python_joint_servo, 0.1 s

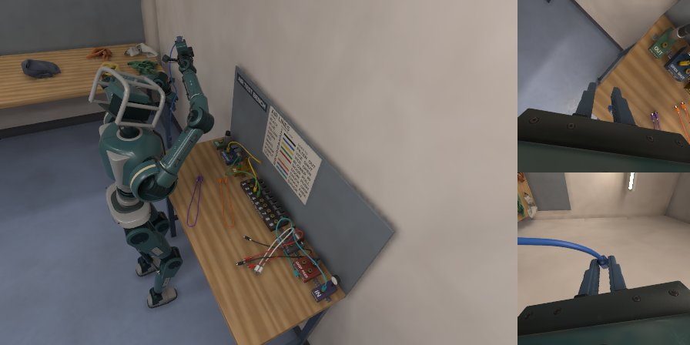R joints 135 -7 -91 70 11 -3 21, 377 315 688, 21 96 17, -23 -12 96, 16. L joints 122 91 -97 132 -89 103 -112, 333 383 284, 25 14 -96, 46 -89 0, 27. Torso joints 464. Base. Camera -137 -1104 1344, 44 56 -70, 85 -51 13
right.servo_j([2.351, -0.117, -1.589, 1.225, 0.188, -0.046, 0.372])
right.gripper.move(0.016)
left.servo_j([2.122, 1.582, -1.698, 2.311, -1.561, 1.790, -1.957])
left.gripper.move(0.027)
torso.move(0.464)
base.move(0.000, 0.000, 0.000)

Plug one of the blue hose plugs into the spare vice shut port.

right.servo_j([2.352, -0.118, -1.589, 1.224, 0.189, -0.046, 0.373])
right.gripper.move(0.000)
